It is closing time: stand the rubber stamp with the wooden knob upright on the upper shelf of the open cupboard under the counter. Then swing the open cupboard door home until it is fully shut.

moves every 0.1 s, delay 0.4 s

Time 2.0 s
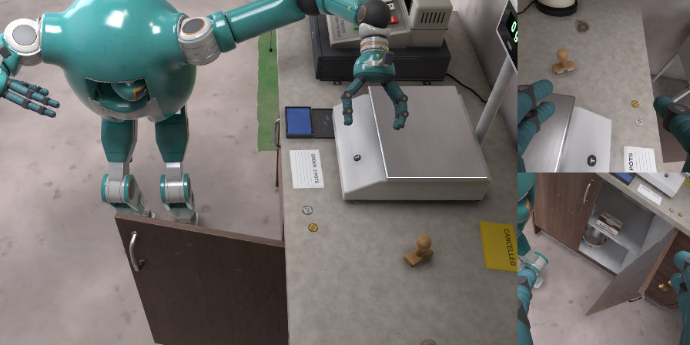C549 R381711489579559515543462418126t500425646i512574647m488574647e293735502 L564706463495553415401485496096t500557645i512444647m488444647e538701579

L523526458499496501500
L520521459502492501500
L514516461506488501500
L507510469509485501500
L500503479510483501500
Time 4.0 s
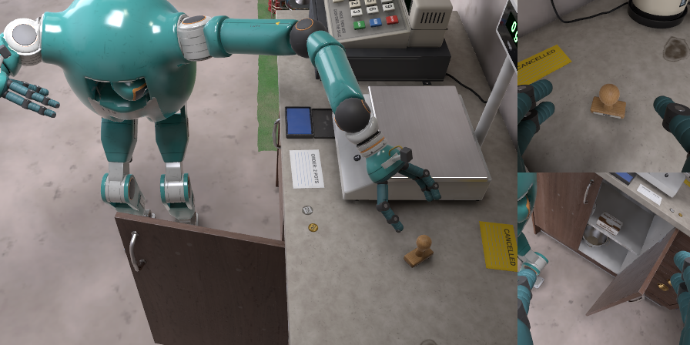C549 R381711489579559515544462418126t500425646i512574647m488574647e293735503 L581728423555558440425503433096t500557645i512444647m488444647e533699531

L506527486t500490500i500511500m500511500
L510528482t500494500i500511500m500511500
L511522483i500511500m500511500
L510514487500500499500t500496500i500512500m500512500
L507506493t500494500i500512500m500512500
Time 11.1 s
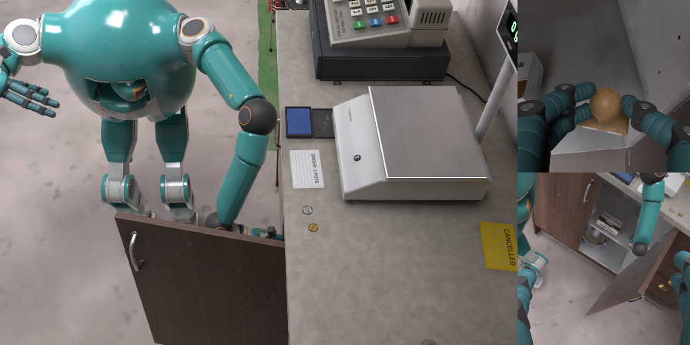C549 R381711489579559515544462418126t500425646i512574647m488574647e293735503 L522823452581559493489503401022t500523645i512485646m488484646e501728492

hold
L509504500e508505504
L519508500500499500500e515511508
L524511500e519516511
L525512499499499500500e519518512
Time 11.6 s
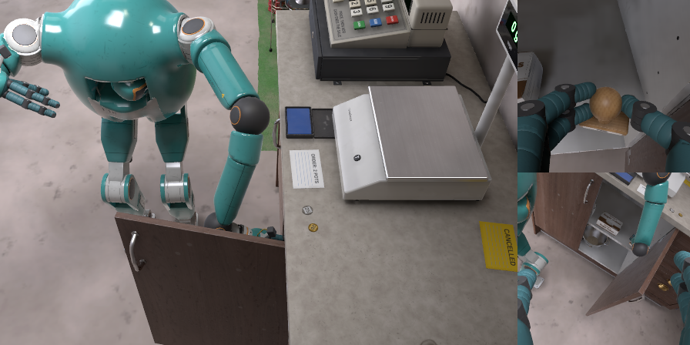C549 R381711489579559515544462418126t500425646i512574647m488574647e293735503 L522823452581559493489503401022t500523645i512485646m488484646e497725490

L523513500499499500500e516519511
L520513500500499500500e512518510
L517513500500499500500e508517508
L515514500
L511514499
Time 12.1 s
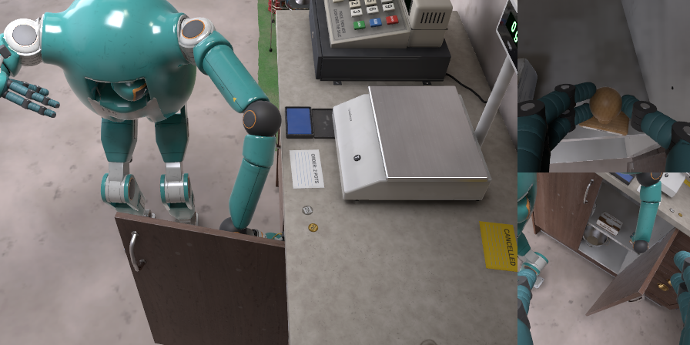C549 R381711489579559515544462418126t500425646i512574647m488574647e293735503 L531827452581559494490503401022t500523645i512485646m488484646e504732494

L507514499
L504513500
L502511500
hold
L500501500
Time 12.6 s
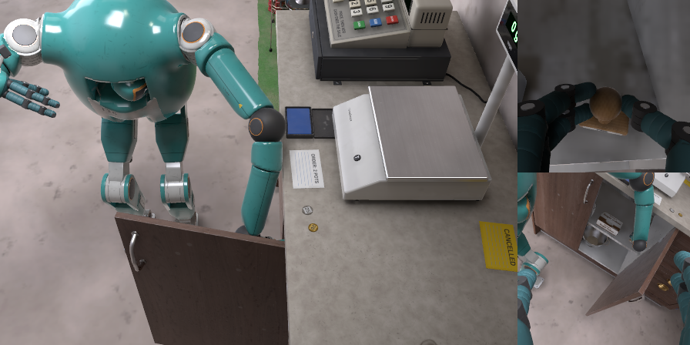C549 R381711489579559515544462418126t500425646i512574647m488574647e293735502 L541836452581559495492503400022t500523645i512485646m488484646e508741498

hold
L500501500
Lt500488496i500508497m500510496
Lt500496499i500503499m500504499
Lt500501500i500499500m500499500
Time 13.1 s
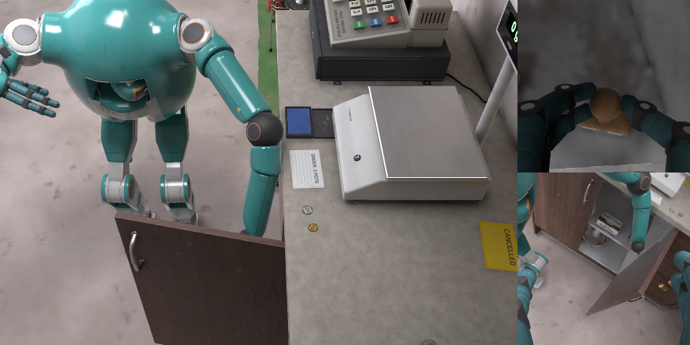C549 R381711489579559515544462418126t500425646i512574647m488574647e293735502 L542840452581559495492503400022t500523645i512485646m488484646e506745498

Lt500502500i500498500m500498500
Lt500503500i500497500m500497500
Lt500504500i500496500m500496500
Lt500512500i500484500m500485500
Lt500514500i500481500m500482500
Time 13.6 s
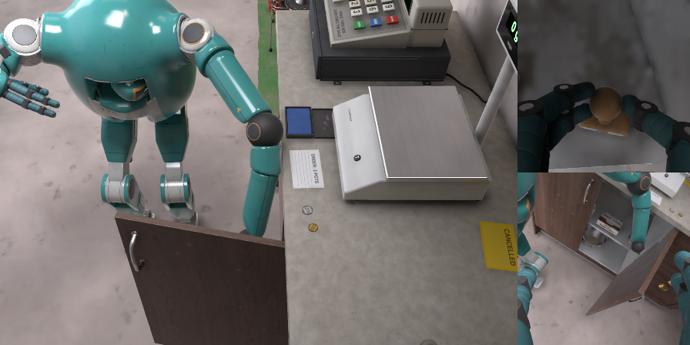C549 R381711489579559515544462418126t500425646i512574647m488574647e293735502 L542840452581559495492503400026t500525645i512483647m488482647e506745498

Lt500509500
hold
hold
hold
hold
hold
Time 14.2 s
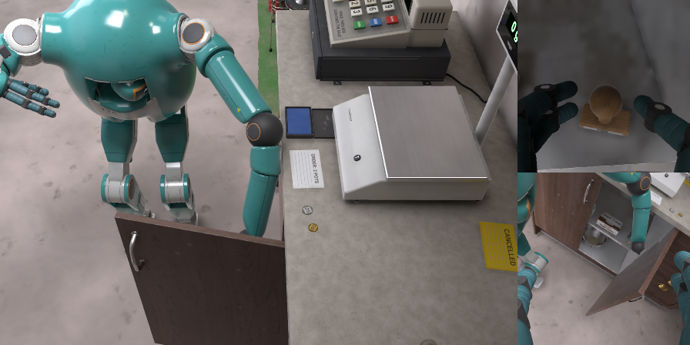C549 R381711489579559515544462418126t500425646i512574647m488574647e293735502 L542840452581559495492503400056t500539645i512465647m488465647e506745498

hold
L500499500
L498498500
L490493500
L481488501
L470481503500500501500
L461476505
L457471507500501502500
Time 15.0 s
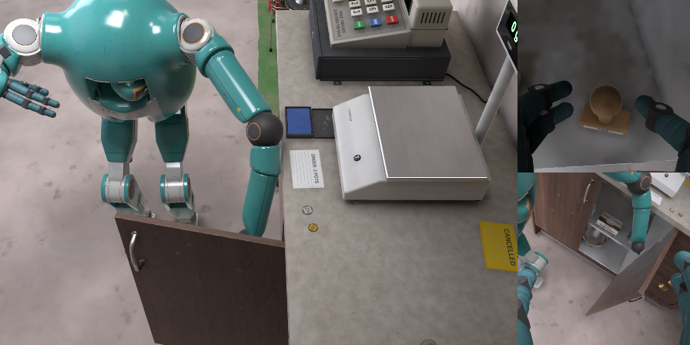C549 R381711489579559515544462418126t500425646i512574647m488574647e293735502 L541839452581559495492503400059t500539645i512462647m488463647e506744498

L458469508500501503500
L461466508501501504500
L464463508501501504500e500470499
L469460507501501505500
L474460506501501505500
